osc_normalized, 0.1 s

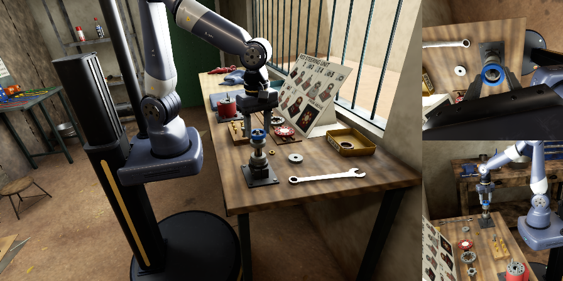R 356 -172 169, 0 0 -100, -98 -20 0, 50. Base. Camera 194 -766 491, 3 87 -48, 99 -10 -12

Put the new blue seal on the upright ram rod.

[0.001, 0.001, -0.027, 0.000, 0.000, 0.000, 0.29, 0.000, 0.000, 0.000]
